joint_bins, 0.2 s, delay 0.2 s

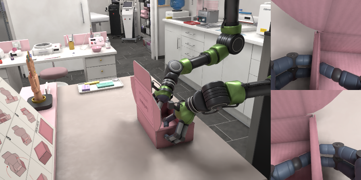R joints -9 -13 95 50 -45 57, 527 -106 25, 72 -1 -69, 0 -100 1, 5, tips 0 -10 128, 12 12 130, -12 12 130. L joints -8 -11 98 45 -53 67, 526 111 34, 64 1 -77, 1 -100 0, 7, tips 0 11 125, 12 -13 127, -12 -13 128. Torso joints 732. Base. Camera 799 764 527, -24 -89 -39, -96 28 -5

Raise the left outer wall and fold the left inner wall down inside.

128 128 128 128 128 128 0 128 128 128 128 128 128 128 128 128 126 127 125 129 134 121 0 128 129 129 128 127 129 128 128 128 128 128 128 128
